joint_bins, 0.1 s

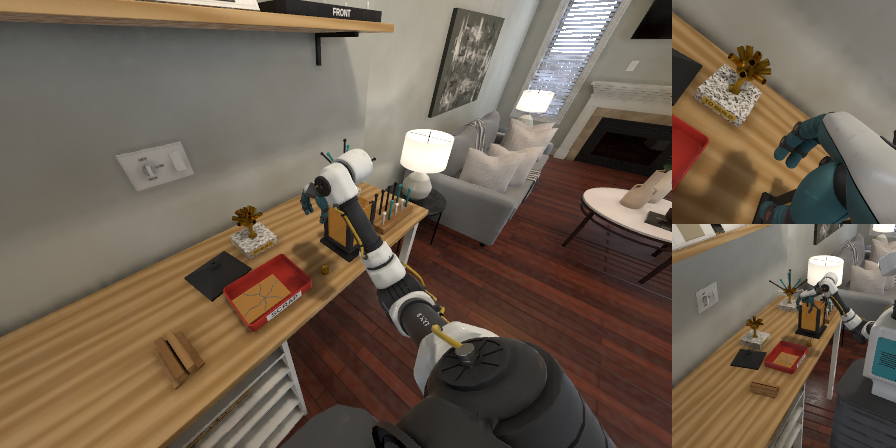R joints 35 30 110 35 -99 5, 538 -342 223, 10 1 -100, 99 13 10, 42, tips 15 18 124, 24 75 125, 6 75 125, -10 40 66, -21 39 59. Torso joints 410. Base. Head -37 38. Camera 64 -57 625, 62 -47 -62, -61 -80 0

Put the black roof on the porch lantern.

135 109 121 109 123 119 112 128 128 128 128 128 128 128 128 128 128 128 128 128 128 128 128 128 128 128 128 128
